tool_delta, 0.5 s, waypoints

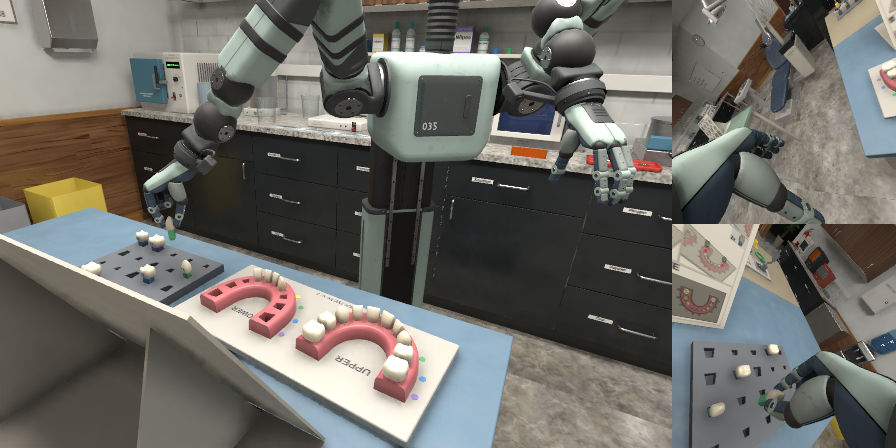R -299 278 654, 0 100 0, -100 0 -9, 4, tips 13 27 104, 13 49 106, 6 37 53, -8 36 47. L 354 165 541, 0 100 0, -20 0 98, 81, tips 13 10 103, 18 -89 104, 3 -89 105, -11 -90 102. Base. Camera 395, 1 39 92, 100 -2 0

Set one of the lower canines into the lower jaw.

R538434499499500569496t501514495i502486495m500500500r500500500 L500500500 B500500500
